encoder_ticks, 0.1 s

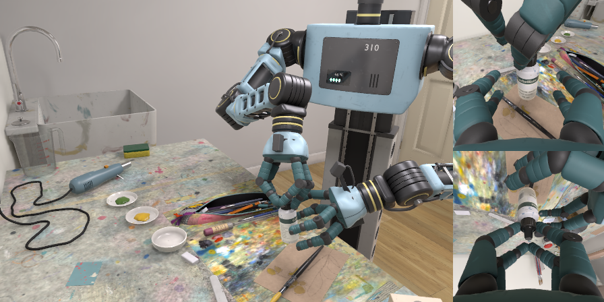R joints 52 12 -52 92 -146 89 143, 569 4 168, 45 20 -87, -8 98 19, 17, tips 18 -17 130, 19 16 130, -19 6 126, -19 -6 126. L joints 23 32 -38 99 73 -39 50, 542 25 115, 45 -79 -42, -87 -49 -3, 86, tips 19 51 131, 19 -51 131, -19 -52 131, -19 51 131. Torso joints 679. Camera 1115 232 503, -78 -51 -37, -55 84 0
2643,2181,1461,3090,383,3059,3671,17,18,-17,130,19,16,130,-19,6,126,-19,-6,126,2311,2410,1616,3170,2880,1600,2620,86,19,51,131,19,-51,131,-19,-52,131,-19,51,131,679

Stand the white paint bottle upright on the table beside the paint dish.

2649,2194,1470,3075,390,3049,3650,2,18,-5,126,19,-4,121,-19,-2,122,-19,2,122,2295,2445,1633,3208,2890,1592,2630,87,19,51,131,19,-53,131,-19,-52,131,-19,52,131,679
